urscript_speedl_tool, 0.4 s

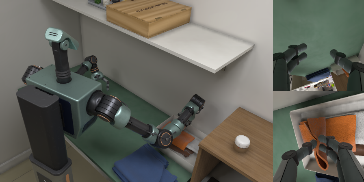R 331 1104 1228, -18 94 30, 60 35 -72, 2, tips 0 -12 147, 12 8 148, -12 7 148. L -200 1121 1567, 38 86 -35, 91 -27 32, 51, tips 0 34 145, 12 -33 147, -12 -34 147. Base. Camera 1243, 2 58 81, 100 -4 0

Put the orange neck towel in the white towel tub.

speedl(in_tool([0.004, 0.049, 0.021, 0.06, -0.02, -0.01]), a=5) # right
rq_move(255) # right
set_thumb([0.000, 0.000, 0.000]) # right
set_index([0.000, 0.000, 0.000]) # right
set_middle([0.000, 0.000, 0.000]) # right
speedl(in_tool([0.000, 0.000, 0.000, 0.00, 0.00, 0.00]), a=5) # left
rq_move(152) # left
set_thumb([0.000, 0.000, 0.000]) # left
set_index([0.000, 0.000, 0.000]) # left
set_middle([0.000, 0.000, 0.000]) # left
set_base([0.000, 0.000, 0.000])
